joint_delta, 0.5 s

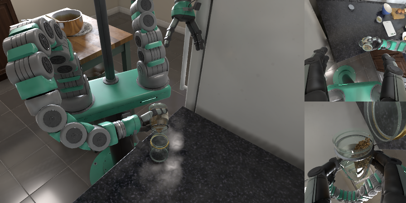R joints 7 10 9 29 60 28 58, 495 31 1054, -10 99 -12, -39 -15 -91, 57, tips 0 -38 145, 12 34 146, -12 38 146. L joints 5 -12 9 29 -2 20 97, 377 184 1246, 59 -24 -77, 1 -95 30, 126, tips 0 75 145, 12 -74 147, -12 -74 147. Camera 1040 -253 1663, -68 32 -66, 43 91 0

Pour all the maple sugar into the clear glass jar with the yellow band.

R506506505501519507559485t500527493i500477495m500478496
